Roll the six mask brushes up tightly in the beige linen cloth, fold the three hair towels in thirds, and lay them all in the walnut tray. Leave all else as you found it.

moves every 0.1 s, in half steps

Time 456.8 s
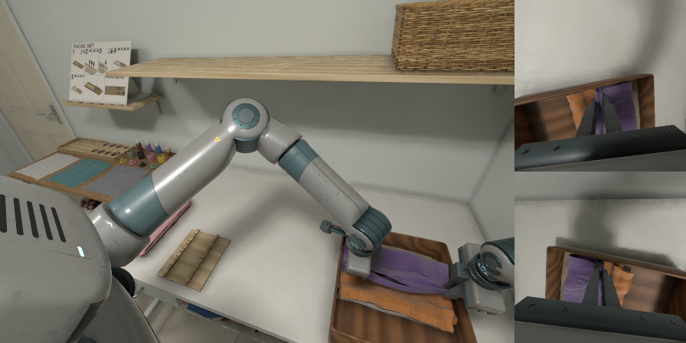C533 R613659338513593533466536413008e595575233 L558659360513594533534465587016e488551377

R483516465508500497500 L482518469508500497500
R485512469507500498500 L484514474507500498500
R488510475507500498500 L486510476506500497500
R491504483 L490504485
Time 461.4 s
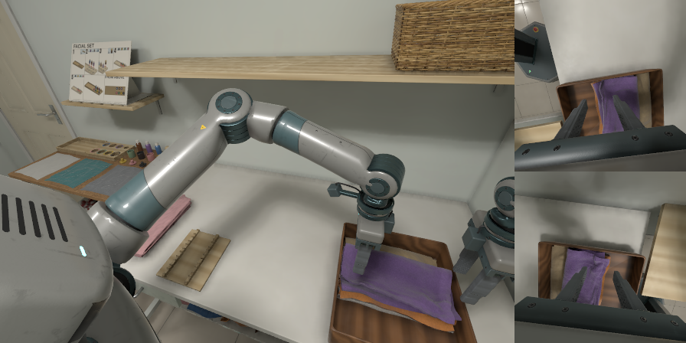C533 R607635330502600505461506408062e591560242 L555635350502600505539495592062e480547383

R480436492499514499509e489466500 L458432516499514499510
R470430488499516499500e487462496 L444430522500516500500
R463428484499518499511e486458492 L435428529500518500511
R454426482500518500500e484458485 L422432531500518500500
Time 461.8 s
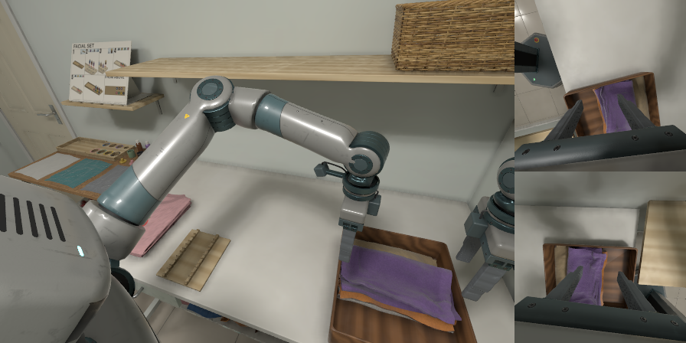C533 R602624328503600505453506412082e589554241 L546623353503600505547495588083e471541388

R448426476500520500511 L415432533500520500511
R442428474500520500500 L406436536500520500500
R434432471499520501511 L402440537500520500511e408478546
R430438470499520501500 L399446537499520501500e405482543
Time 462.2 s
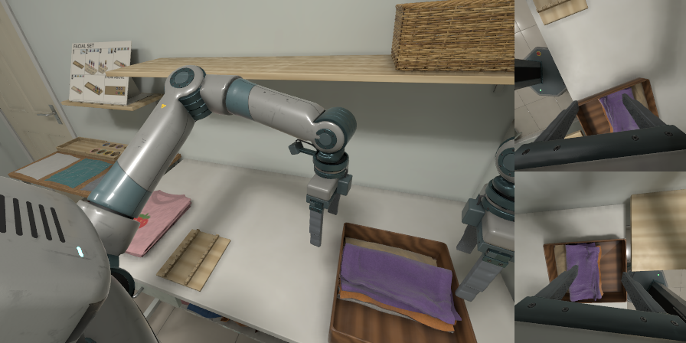C533 R593613324504600505443506418104e586546236 L532613359504600504557494582105e456535395

R428442469499520501510 L398452536499520501509e405486540
R428450469500520500500 L398460533500520503500e407492539
R428456469500520500508 L399466529501520501509e408498537
R430466470500518500500 L405474526501518501500e413502534
